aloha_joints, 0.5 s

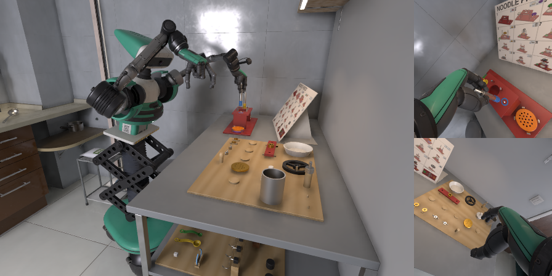R joints 117 62 -54 114 -97 105 -133, 472 -239 329, 5 0 -100, 100 0 5, 79, tips 15 0 124, 24 93 126, 7 94 125, -10 40 66, -21 39 60. L joints 144 45 -112 97 83 -110 109, 549 282 234, 1 0 -100, -34 -94 -1, 7, tips 15 -36 124, 23 -58 125, 5 -59 125, -10 -42 56, -22 -42 51. Torso joints 160. Base. Camera 766 -1090 447, -28 90 -35, 95 30 0
[2.517, 0.789, -1.957, 1.684, 1.447, -1.917, 1.911, 0.07, 0.015, -0.036, 0.124, 0.023, -0.058, 0.125, 0.005, -0.059, 0.125, -0.010, -0.042, 0.056, -0.022, -0.042, 0.051, 2.041, 1.074, -0.949, 1.983, -1.692, 1.840, -2.319, 0.82, 0.015, 0.000, 0.124, 0.024, 0.093, 0.126, 0.007, 0.094, 0.125, -0.010, 0.040, 0.066, -0.021, 0.039, 0.060, 0.160, 0.000, 0.000, 0.000]

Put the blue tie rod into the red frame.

[2.490, 0.777, -1.956, 1.693, 1.439, -1.896, 1.930, 0.00, 0.016, -0.051, 0.119, 0.022, -0.051, 0.122, 0.005, -0.052, 0.122, -0.010, -0.042, 0.056, -0.021, -0.041, 0.051, 2.042, 1.073, -0.949, 1.984, -1.691, 1.841, -2.318, 0.83, 0.015, 0.000, 0.124, 0.024, 0.094, 0.125, 0.007, 0.094, 0.125, -0.010, 0.040, 0.066, -0.021, 0.039, 0.060, 0.160, 0.000, 0.000, 0.000]
